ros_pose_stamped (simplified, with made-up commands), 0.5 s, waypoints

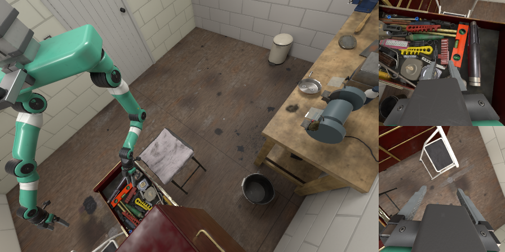R 489 -449 169, 31 -16 -94, -3 -99 16, 80. L 348 2 132, 49 -34 -80, -59 -81 -3, 33. Base. Camera 637 542 1106, -51 -7 -86, 22 95 -21
right_pose: {position: {x: 0.4894, y: -0.4489, z: 0.1690}, orientation: {x: 0.984, y: 0.000, z: 0.158, w: 0.080}}
right_gripper: {position: 0.0800}
left_pose: {position: {x: 0.3479, y: 0.0022, z: 0.1317}, orientation: {x: 0.900, y: -0.300, z: 0.303, w: 0.087}}
left_gripper: {position: 0.0329}
base: {forward: 0.0000, left: 0.0000, turn_left: 0.000}

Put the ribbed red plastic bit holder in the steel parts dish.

right_pose: {position: {x: 0.4883, y: -0.4491, z: 0.1686}, orientation: {x: 0.984, y: 0.000, z: 0.157, w: 0.080}}
left_pose: {position: {x: 0.3472, y: 0.0020, z: 0.1315}, orientation: {x: 0.900, y: -0.300, z: 0.303, w: 0.088}}
base: {forward: 0.0325, left: 0.0063, turn_left: -0.092}
